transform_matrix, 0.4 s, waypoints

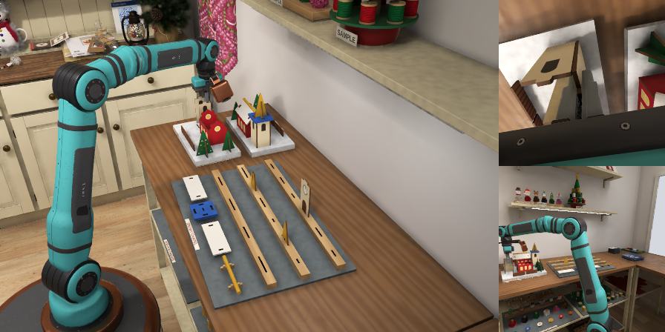R 760 226 104, 0 -1 -100, 96 -27 0, 3. Base. Camera -140 -1181 893, 51 66 -54, 78 -62 -2
matrix: 0.271 0.963 0.001 0.760 0.963 -0.271 -0.006 0.226 -0.005 0.003 -1.000 0.104; gripper: 0.003
base: 0.000 0.000 0.000

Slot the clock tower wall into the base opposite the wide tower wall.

matrix: 0.271 0.962 0.000 0.760 0.962 -0.271 -0.007 0.227 -0.007 0.002 -1.000 0.104; gripper: 0.017
